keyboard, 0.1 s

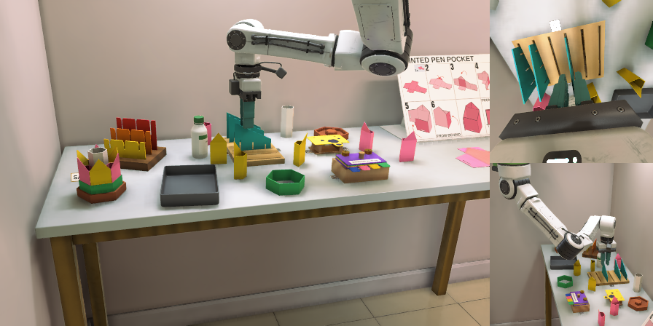R 10 349 1153, 0 100 -1, 24 -1 -97, 17. Base. Camera 443, 0 38 93, 100 -1 0

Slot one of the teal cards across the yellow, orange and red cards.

> f4
